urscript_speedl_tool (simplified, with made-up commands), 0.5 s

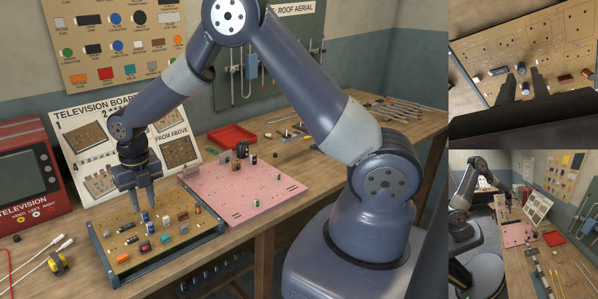R -224 488 636, 0 100 0, 82 0 57, 28. Base. Camera 564, -2 47 88, 100 4 0

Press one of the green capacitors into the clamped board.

speedl(in_tool([-0.018, 0.192, -0.041, 0.00, 0.00, 0.00]), a=5)
rq_move(198)
set_base([0.000, 0.000, 0.000])
